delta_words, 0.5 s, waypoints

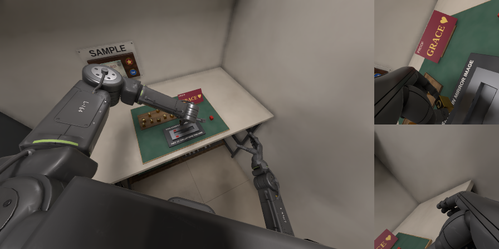R 287 550 302, -62 10 78, 78 -7 62, 81, tips 13 -10 103, 18 89 104, 3 90 105, -11 90 102, -24 88 86. L -32 549 418, -26 97 -3, 9 -1 -100, 9, tips 13 -24 104, 13 -54 105, 6 -38 52, -9 -35 47, -18 -35 43. Base. Camera 624, 0 81 59, 100 0 0

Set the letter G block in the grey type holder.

R right 2 tipaway 0 L right 62 down 7 near 15 tipaway 1 ccw 18 close 9t501490497i502511497r500500500l500500500 B500500500
